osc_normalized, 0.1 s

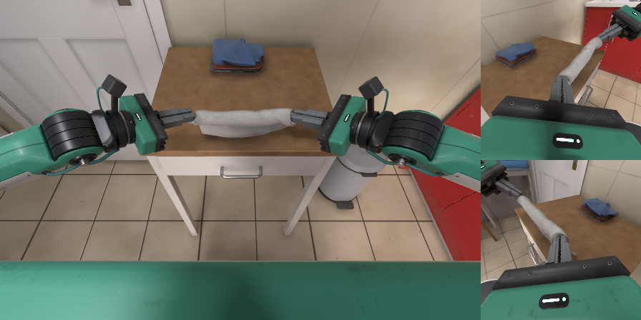R 492 -127 914, 57 74 -34, 82 -52 25, 3. L 489 117 919, 57 -75 -34, -82 -52 -24, 2. Base. Head 0 56. Camera 124 0 1289, 56 0 -83, 0 -100 0

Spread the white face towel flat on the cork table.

[0.015, 0.001, -0.027, -0.068, -0.051, 0.025, 1.00, 0.012, 0.001, -0.030, 0.062, -0.050, -0.023, 1.00, 0.000, 0.000, 0.000, 0.000, 0.000]
